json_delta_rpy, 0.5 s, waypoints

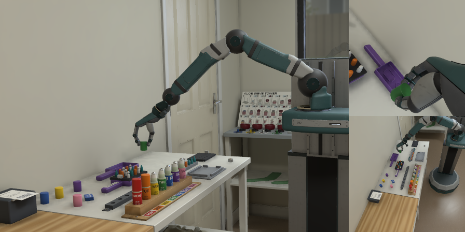R 265 -673 126, 2 -7 -100, 27 -96 7, 24, tips 15 26 124, 22 66 125, 4 65 125. Base. Camera 1925 463 487, -86 -50 -12, -50 86 -4

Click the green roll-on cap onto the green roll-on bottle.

{"arm": {"position": {"x": 97.3, "y": 91.3, "z": 10.0}, "rotation": {"roll": 0.4, "pitch": 0.1, "yaw": 9.9}, "grip": 0.08, "thumb": {"thumb_x": 1.2, "thumb_y": 11.7, "thumb_z": -3.0}, "index": {"index_x": -0.6, "index_y": -7.3, "index_z": -2.1}, "middle": {"middle_x": 0.8, "middle_y": -2.7, "middle_z": -1.0}}}
